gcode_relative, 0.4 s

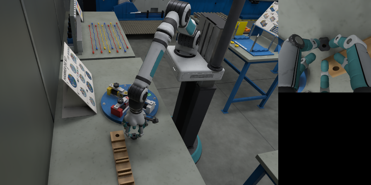R 448 453 55, 0 0 -100, 99 12 0, 41, tips 0 -28 147, 27 -9 146, 17 23 146, -17 23 147, -27 -8 146. Base. Camera 593 1102 835, -18 -76 -62, -98 16 8

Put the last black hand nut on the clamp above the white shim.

G91 G1 X-1.7 Y-0.5 Z-28.5 A0.0 B0.0 C0.2 S41.7
